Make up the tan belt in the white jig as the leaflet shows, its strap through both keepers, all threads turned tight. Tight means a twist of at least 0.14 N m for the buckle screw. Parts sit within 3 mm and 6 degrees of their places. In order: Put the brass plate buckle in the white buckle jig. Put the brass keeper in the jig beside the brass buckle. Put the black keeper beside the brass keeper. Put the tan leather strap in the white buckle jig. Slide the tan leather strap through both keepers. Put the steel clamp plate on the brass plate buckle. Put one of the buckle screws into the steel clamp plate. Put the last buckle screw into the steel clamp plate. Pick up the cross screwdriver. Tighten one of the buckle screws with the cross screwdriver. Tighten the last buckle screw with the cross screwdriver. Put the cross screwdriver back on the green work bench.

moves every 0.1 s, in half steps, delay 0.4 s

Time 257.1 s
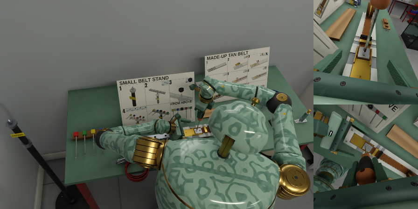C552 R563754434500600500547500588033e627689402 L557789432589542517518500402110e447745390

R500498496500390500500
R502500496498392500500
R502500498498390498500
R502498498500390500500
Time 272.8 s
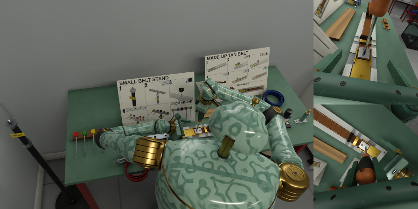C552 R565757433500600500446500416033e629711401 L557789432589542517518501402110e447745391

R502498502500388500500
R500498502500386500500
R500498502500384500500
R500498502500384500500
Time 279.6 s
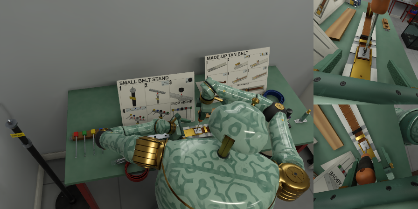C552 R565756433500600500506500400033e630706402 L557789432589542517518501402110e447745390

R498498502500384500500
R498498500500384500500
R498498500500384500500
R498498500500384500500e496484500
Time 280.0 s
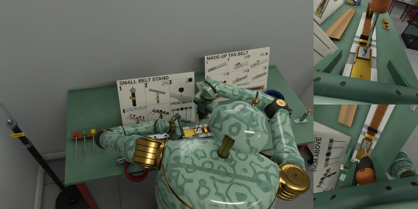C552 R565756433500600500580500440033e630700402 L557789432589542517518501402110e447745390

R498498498500384500500
R498498498500384500500
R498498498500384500500
R498498496498384500500
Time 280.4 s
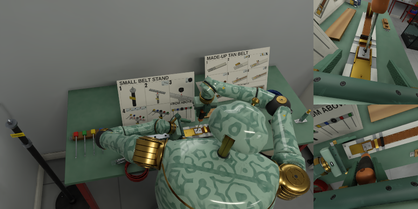C552 R564755434500600500594500533033e629693402 L557789432589542517518501402110e447745390

R498500496498384500500
R498500496500384500500
R500498496500384500500
R500498496498386500500e500492498
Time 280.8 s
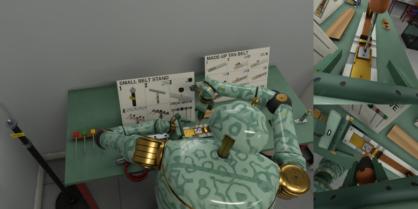C552 R564755434500600500545500589033e628690402 L557789432589542517518500402110e447745390

R502498496498384500500
R502500498500392500500
R500504498500434500500
R500510498
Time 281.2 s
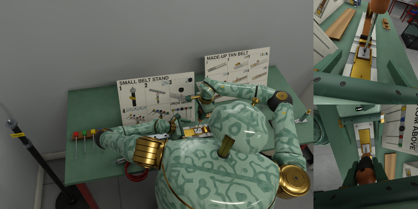C552 R564756433500600500461500592033e627687402 L557789432589542517518500402110e447745390

R500510498500512500500
R500510498500528500500
R500510500500522500500
hold
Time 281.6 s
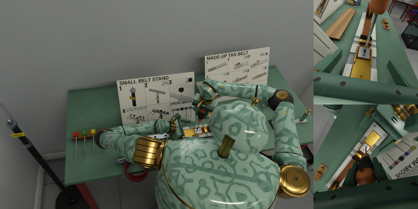C552 R564756433500600500410500544033e627685401 L557789432589542517518501402110e447744390

hold
hold
R502498500
R502490500
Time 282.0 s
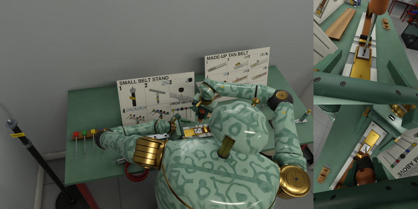C552 R564756432500600500415500553033e627685401 L557789432589542517518501402110e447744390

R500488498
R500492498500494500500
R500496498500466500500
R502498498500436500500
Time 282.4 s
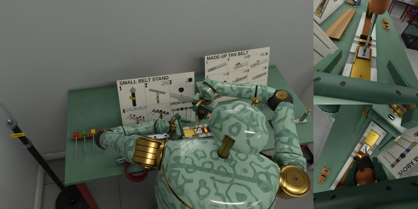C552 R564755433500600500416500554033e627685401 L557789432589542517518500402110e447745390

R502500498498424500500
R500498498498420500500
R500498498500420500500
R502500498500424500500
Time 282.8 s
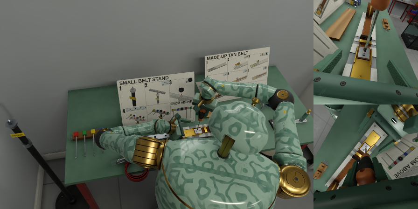C552 R564754432500600500408500539033e627684401 L557789432589542517518501402110e447744390

R502500498500454500500
R500498500500484500500
hold
hold
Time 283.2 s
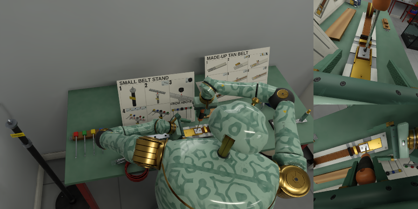C552 R564754432500600500403500474033e626682401 L557789432589542517518501402110e447744390

hold
R500500498
R500504498
R500506498
R500508498
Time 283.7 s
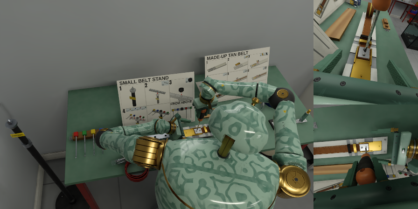C552 R564754432500600499406500467033e626682401 L557789432589542517518500402110e447744390

R498508498
R498506500500514500500
R500504498500528500500
R500502498500522500500
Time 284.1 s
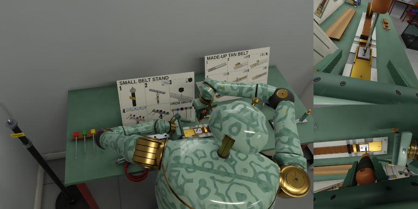C552 R564756432500600500406500467033e626682401 L557789432589542517518500402110e447744390

hold
hold
R500502500498516500500
R500502500500532500500
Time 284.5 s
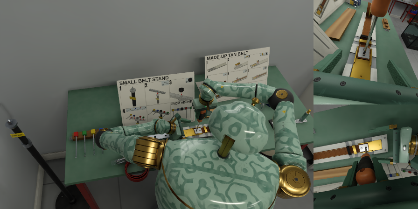C552 R564756432500600500402500479033e626683401 L557789432589542517518501402110e447744390

R498502498500536500500
R500502500500536500500
R500502500500538500500e504516502
R500504500500538500500
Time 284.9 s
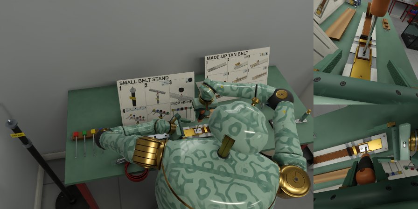C552 R564756432500600500401500488033e626683401 L557789432589542517518501402110e447744390

R500504500500538500500
R500504500500538500500
R500504500500538500500
R500504500500538500500
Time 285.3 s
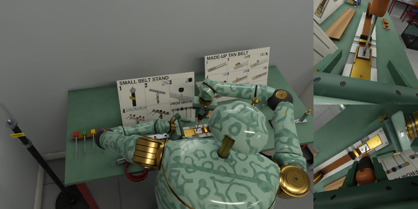C552 R563756432500600500401500515033e626685401 L557789432589542517518500402110e447745390

R500504500500538500500
R500502500500538500500
R500502500500538500500
R500502500500536500500
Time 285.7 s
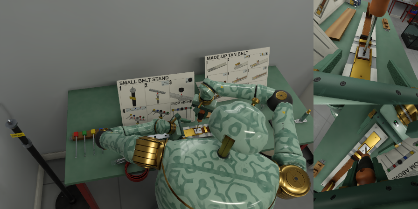C552 R563756432500600500409500542033e626686402 L557789432589542517518501402110e447745390

R500502500500536500500
R500502500500538500500
R500502500500538500500
R500502500500538500500
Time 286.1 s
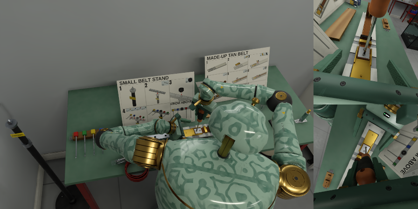C552 R563757433500600500424500566033e627687402 L557789432589542517518501402110e447745390

R500502500500538500500
R500502500500536500500
R500502500500538500500
R500502500500538500500
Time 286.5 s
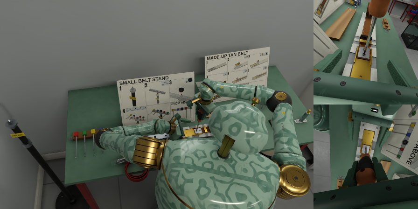C552 R563757433500600500446500584033e627688402 L557789432589542517518501402110e447745390

R500502500500538500500
R502502500500538500500
R502502500500538500500
R502502500500536500500
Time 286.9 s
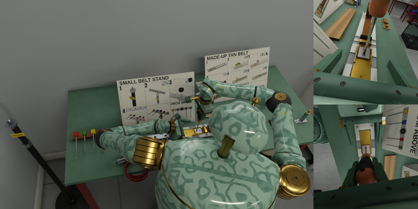C552 R563757433500600500474500597033e627689402 L557789432589542517518501402110e447745390

R500502500498528500500
R500502500498520500500
R500502498500516498500
R500498498500494500500
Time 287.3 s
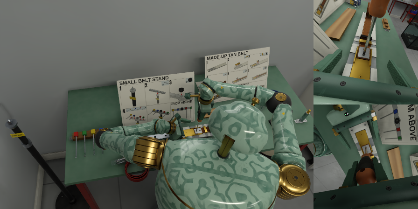C552 R563757433499600500497500600033e627690402 L557789432589542517518501402110e447745390

hold
hold
R500500500
hold
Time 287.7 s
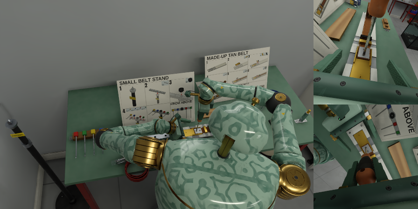C552 R563757433500600500510500600033e627690402 L557789432589542517518501402110e447745390

R500500498500502500500
R500502498
R500502500500502500500
R500502500500502500500
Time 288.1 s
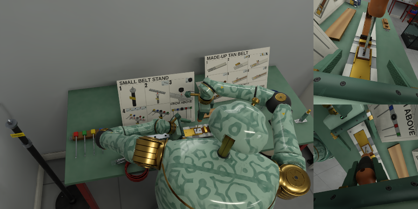C552 R563757434499600500505500600033e627690402 L557789432589542517518501402110e447745390

hold
hold
R500502498500502500500
R500502498500504500500
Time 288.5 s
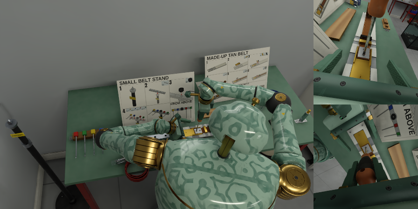C552 R563757433499600500506500600033e627690402 L557789432589542517518501402110e447744390

hold
hold
R500502500500502500500
R500502500500504500500
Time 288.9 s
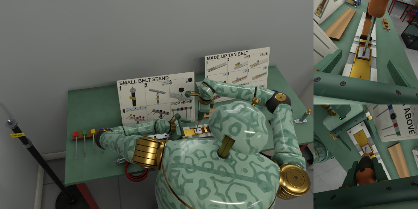C552 R563757433499600500508500600033e627690402 L557789432589542517518501402110e447745390

hold
hold
R500502500500502500500
R500502500500504500500
hold
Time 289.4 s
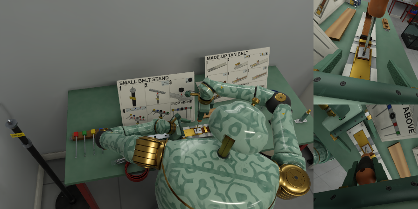C552 R563757433499600500510500600033e627690402 L557789432589542517518501402110e447745390

hold
R502498498500492500500
R500494498500484500500 L500498500
R500488500500488500500 L496488498
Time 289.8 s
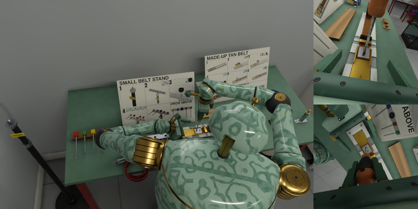C552 R563757433500600500511500599033e627690402 L557789432589542517518501402110e447745390

R500482500 L490474497
R504476500500498504500 L482452496500500502500
R508474505501496512500 L478432498499500506488
R521474514499492530500 L478422502497502516500
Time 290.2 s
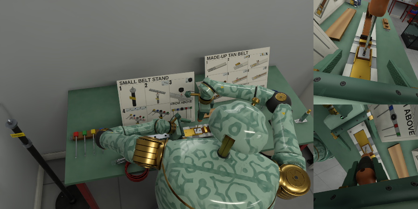C552 R563756433499600500504500600033e627690402 L557788432589542517518500402110e447745390

R534474523498488548500 L477418508494502528486
R548480530497484564500 L491418515495500532500
R551488532496482570500 L506420521495500530486
R551500532494482568500 L526422526496500526500
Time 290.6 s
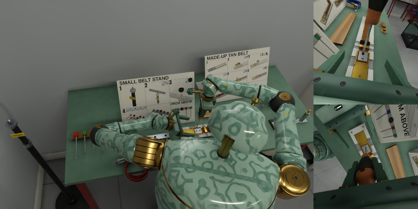C552 R564751434493600500501500600033e630688401 L553777432588545517518501402098e442738391

R544510528493486558500 L544430530496500522486
R529518518495490538500 L554444531496502520500
R513520507498496518500 L556460527497502516500
R504512500499498508500 L554488521499500510500
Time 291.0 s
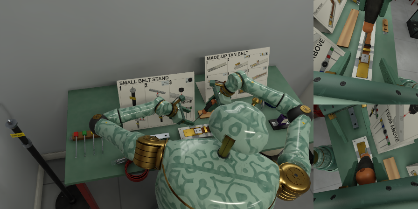C552 R574748441449586494489500599033e651700395 L552759435576564515518501402069e442728399

L549518514
L545536508
L540542505
L532534505
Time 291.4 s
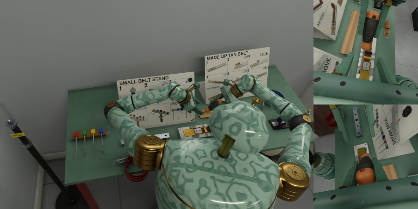C552 R579751444431571488483499598033e657712390 L564749442567573512518500402055e457723414

L522522502
L510512499
L502504500
L500500500
